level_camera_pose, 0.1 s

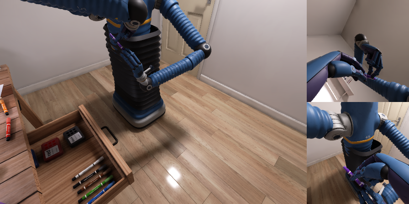R -182 267 744, -65 74 18, 30 4 95, 0, tips 16 36 144, 15 55 142, 6 37 67, -9 36 57. L -148 321 733, -65 -69 32, -24 58 78, 6, tips 16 -30 144, 24 -51 143, 6 -50 142, -10 -45 138. Camera 583, 0 68 73, 100 0 0
R454567436435574518530504595000t500500500i500500500m500500500r500500500 L463580433435431532476558578006t500500500i500500500m500500500r500500500

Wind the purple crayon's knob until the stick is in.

Rt500513499i502487495m500500499r500499500 L463580433434431531512531594000t500496500i499503499m500502499r500499500
